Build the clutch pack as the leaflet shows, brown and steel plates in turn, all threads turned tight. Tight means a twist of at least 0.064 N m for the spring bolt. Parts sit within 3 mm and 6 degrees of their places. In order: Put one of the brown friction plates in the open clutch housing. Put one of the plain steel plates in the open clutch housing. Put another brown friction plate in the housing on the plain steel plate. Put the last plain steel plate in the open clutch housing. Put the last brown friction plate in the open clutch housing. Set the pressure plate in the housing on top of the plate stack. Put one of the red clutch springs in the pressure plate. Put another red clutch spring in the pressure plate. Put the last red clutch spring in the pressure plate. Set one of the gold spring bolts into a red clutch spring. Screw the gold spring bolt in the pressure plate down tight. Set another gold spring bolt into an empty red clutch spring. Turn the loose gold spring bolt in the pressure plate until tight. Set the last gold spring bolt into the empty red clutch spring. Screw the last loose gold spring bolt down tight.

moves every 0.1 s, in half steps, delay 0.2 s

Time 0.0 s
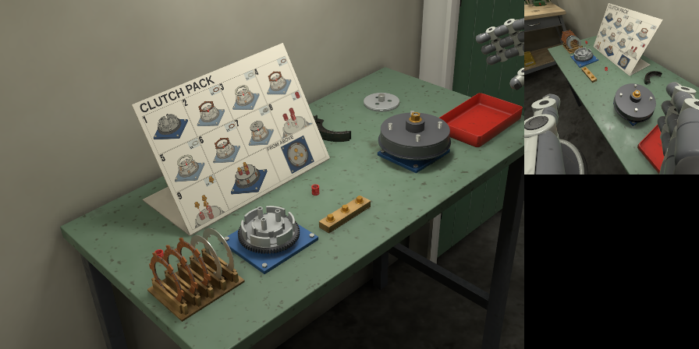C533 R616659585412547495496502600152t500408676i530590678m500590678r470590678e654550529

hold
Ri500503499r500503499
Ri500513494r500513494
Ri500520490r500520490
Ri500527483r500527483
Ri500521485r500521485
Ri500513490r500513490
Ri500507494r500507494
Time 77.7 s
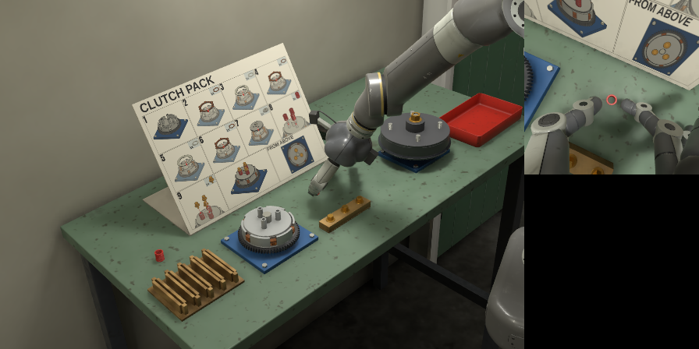C533 R516718570455586523546500589028t500473676i530624657m500525678r470623659e595593498

R498504501
hold
hold
Rt500505500m500495500
hold
Rt500505500m500495500
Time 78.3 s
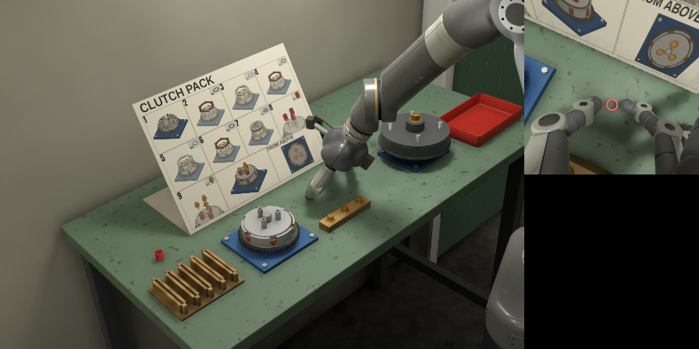C533 R515720570455586523546500589027t500474676i530624657m500524678r470623659e593594499

Rt500506500m500495500
Rm500495500
R501502502t500506500m500495500
Rt500502499m500497499r500501499
Rt500503499i500496504m500495498r500499501
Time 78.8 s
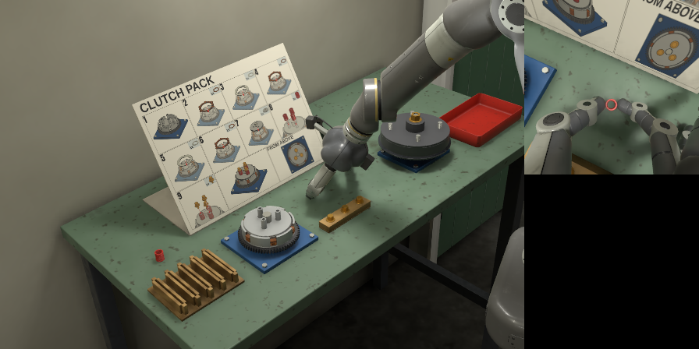C533 R515720570455586523546501589015t500479676i530624657m500518679r470623659e593594499

R500492500502498499500t500505498i500494505m500493497r500497503
R496474495502492499500i500493506m500494498r500496503
R489460484500482500500i500493506r500496503
R482458472499470498500i500493505r500497503
R475462463499460498500i500496503r500495504
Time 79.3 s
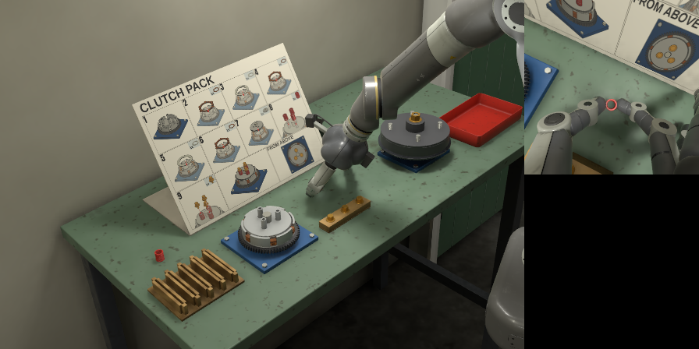C533 R514716569454586522542500591014t500480676i530618662m500517678r470619662e597593497

R472464460500456500500
R472464460498458501500i500498501r500498501
R472464460498458501500
R472468458500456500500r500499500
R472470458500456500500r500497502
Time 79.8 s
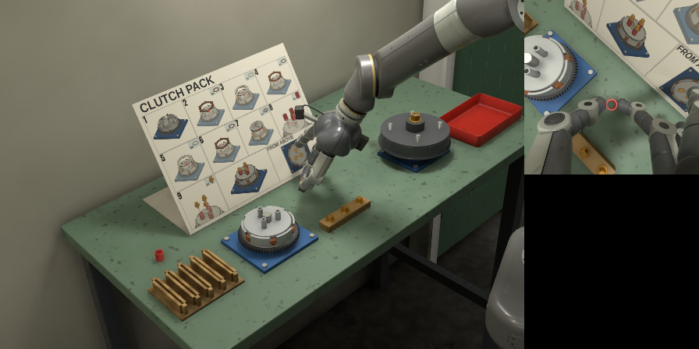C533 R507706558450586503506500600014t500480676i530612667m500517678r470613666e600592497

R472472458498458501500
R469474457498458501500
R467476455498458501500
R466480453500458500500
R466486453500458500500
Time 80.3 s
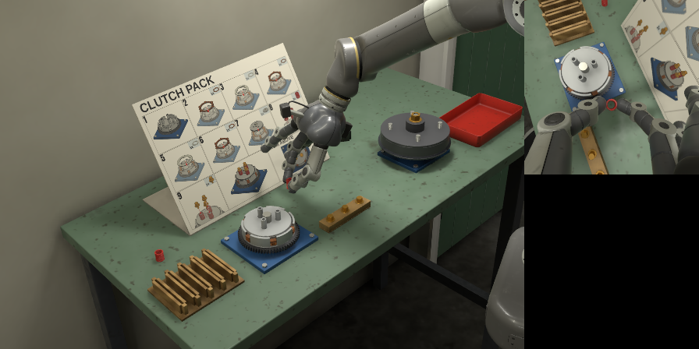C533 R499698546453586483465500594014t500480676i530611667m500517678r470611668e596593498

R468492451498458499500
R466500453498458499500
R466508453500458500500e452520507
R470516459500460500500
R475518463498468501500
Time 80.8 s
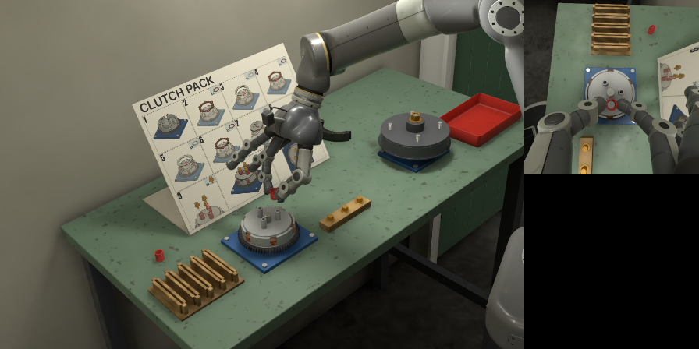C533 R490695532464587465431500572014t500480676i530611667m500517678r470611668e585597501

R486514479498480501500
R493506491
R499502498500498500500
hold
hold
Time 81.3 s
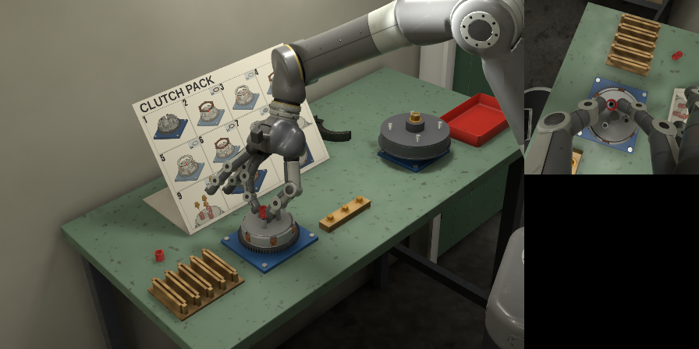C533 R486699526472587458417501556014t500480676i530611667m500517678r470611668e579600502

R498504501499500502500
R498508501
R499512502
R501512502
R502516499
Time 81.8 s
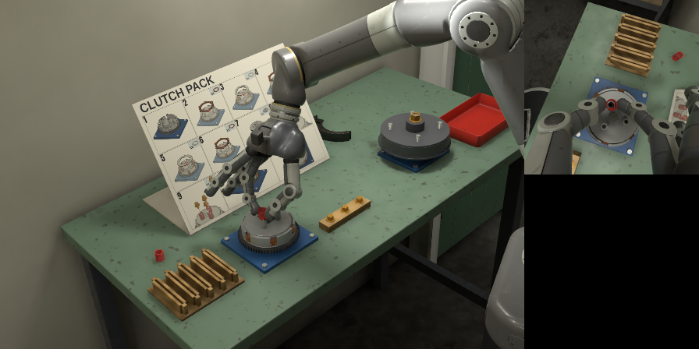C533 R486700526472586458417500556014t500480676i530611667m500517678r470611668e579600503

R502522499
R500522500
R498520501
R500512500
hold
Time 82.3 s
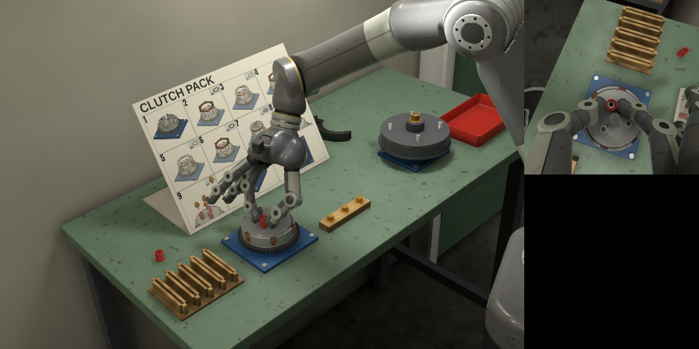C533 R486706526472586458417500556014t500480676i530611667m500517678r470611668e577601504

hold
Rt500503499m500495498
R500500500500502500500t500501500m500498500
Rt500499500m500501500
Rt500498500m500502500
Rt500496500m500503500
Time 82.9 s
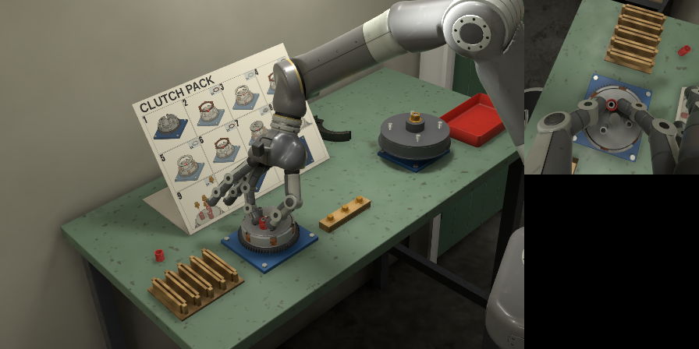C533 R486706526471586458418500557016t500480676i530611667m500519679r470611668e577601504

Rt500495500m500504500
Rt500493500i500507495m500505500r500507495
Ri500510493r500510492
Rt500495500i500510492r500511492
R500492500t500498500i500507494r500508494
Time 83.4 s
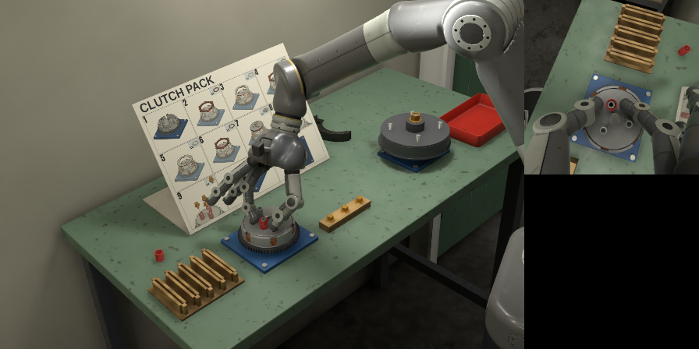C533 R486706526471586458418500557028t500473676i530619662m500524679r470618662e577601504

R499472498
R485456492501500498500t500501500i500503498m500500499r500502498
R456452475507502494500t500502500
R426460458510504491500
R410472452512506490500r500503497
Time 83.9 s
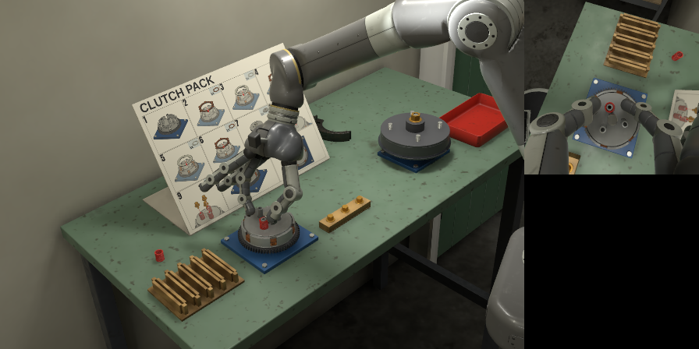C533 R481698524473587460418501557029t500472676i530625657m500524678r470623659e577601501

R402486463512506492500
R399500472512506492500
R398514483512506492500
R398526497512506492500
R404534514510506493500
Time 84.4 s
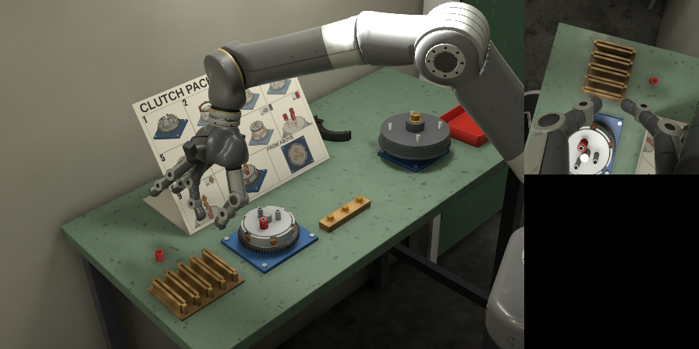C533 R455695514479594472421501562028t500473676i530625657m500524678r470622659e559612497

R421538528511506495500
R436538539511506495500
R452530538507504496500
R467524532504502499500
R484510519502502501500
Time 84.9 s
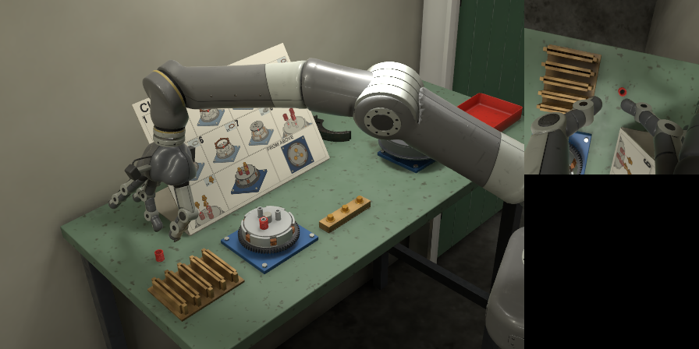C533 R435705521486597482425501566028t500473676i530625657m500524678r470622659e538637501

hold
R501500502
hold
hold
hold
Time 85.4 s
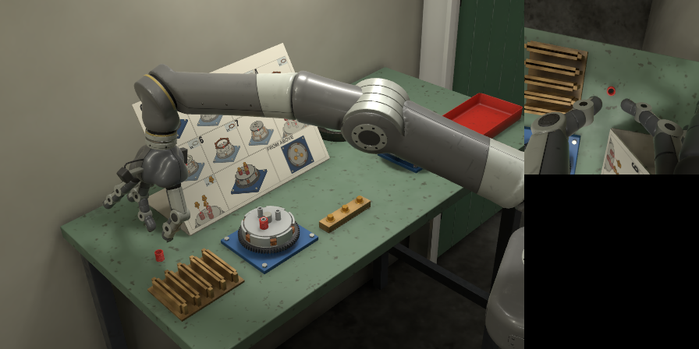C533 R433706524485597483425500566028t500473676i530625657m500524678r470622659e536640503

R499520496
R496540493
R493546491
R493542491
R496538493
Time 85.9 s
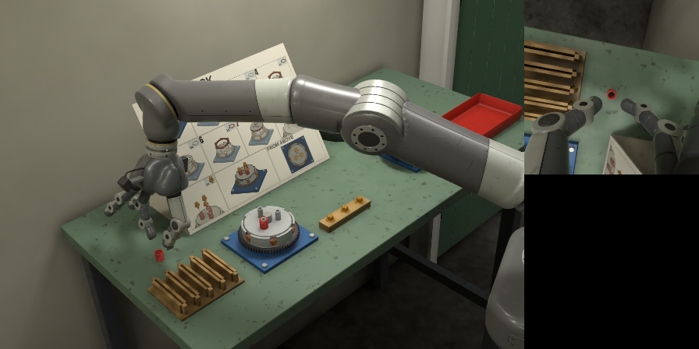C533 R432713522485597483425500566028t500473676i530625657m500524678r470622659e536641502

R496530495
R497516497
hold
hold
hold
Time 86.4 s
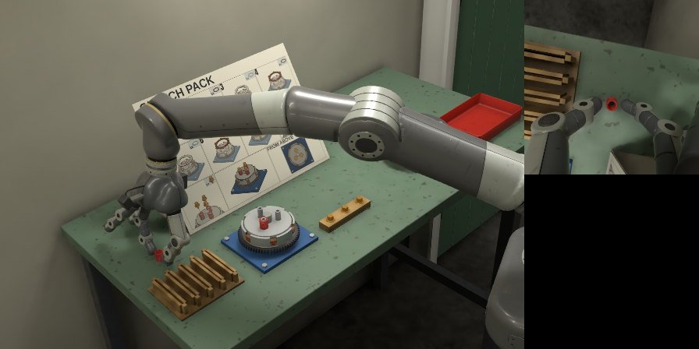C533 R431720521485597483425500566028t500473676i530625657m500524678r470622659e535643501

Rt500505500m500496500r500502498
hold
Rt500505500m500496500
Rt500505500m500496500r500503497
Rt500505500m500496500
Rt500505500m500496500
Rt500502499m500498499
